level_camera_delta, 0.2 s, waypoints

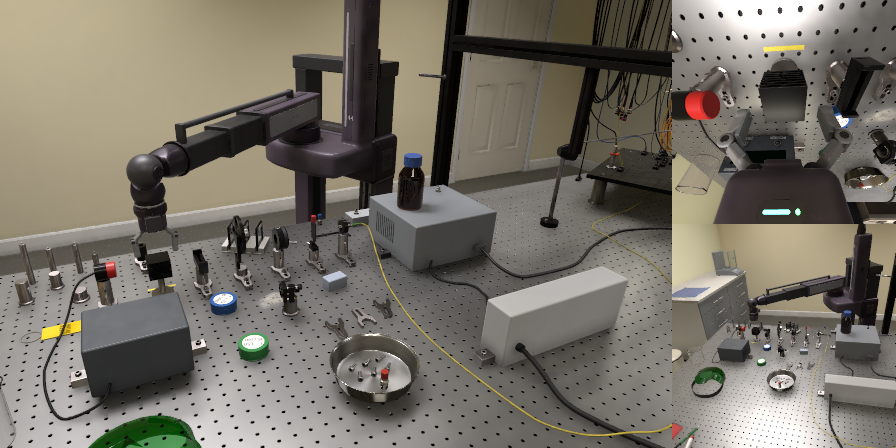R -403 517 983, -1 100 0, 90 1 43, 70. Camera 630, 1 41 91, 100 -1 0

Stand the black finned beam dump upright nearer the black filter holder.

R500472500499500500500
